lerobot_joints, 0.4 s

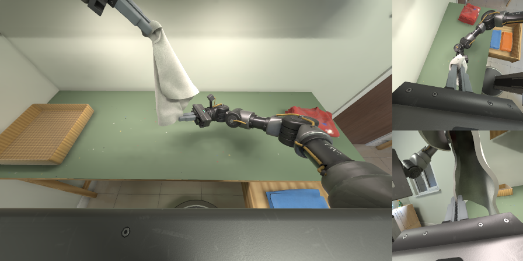R joints 61 19 -92 75 9 61 -108, 491 65 961, -37 89 26, 92 39 -4, 3. L joints 131 39 -88 103 -62 36 -91, 498 117 1278, 20 -61 -77, -98 -8 -19, 7. Torso joints 697. Base. Head 0 54. Camera 123 0 1383, 58 0 -81, 0 -100 0
{"right_j1.pos": 61.2, "right_j2.pos": 19.4, "right_j3.pos": -92.3, "right_j4.pos": 74.6, "right_j5.pos": 8.7, "right_j6.pos": 61.4, "right_j7.pos": -108.1, "right_grip.pos": 3, "left_j1.pos": 130.8, "left_j2.pos": 38.9, "left_j3.pos": -88.1, "left_j4.pos": 103.3, "left_j5.pos": -62.4, "left_j6.pos": 35.6, "left_j7.pos": -91.0, "left_grip.pos": 6, "t1.pos": 697.4, "forward.pos": 0.0, "left.pos": 0.0, "turn_left.pos": 0.0, "pan.pos": 0.1, "tilt.pos": 54.5}

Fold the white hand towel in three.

{"right_j1.pos": 66.5, "right_j2.pos": 31.1, "right_j3.pos": -92.0, "right_j4.pos": 90.2, "right_j5.pos": 2.3, "right_j6.pos": 49.1, "right_j7.pos": -98.5, "right_grip.pos": 0, "left_j1.pos": 126.4, "left_j2.pos": 46.4, "left_j3.pos": -88.5, "left_j4.pos": 108.4, "left_j5.pos": -60.3, "left_j6.pos": 34.3, "left_j7.pos": -95.0, "left_grip.pos": 6, "t1.pos": 697.4, "forward.pos": 0.0, "left.pos": 0.0, "turn_left.pos": 0.0, "pan.pos": 0.2, "tilt.pos": 54.4}
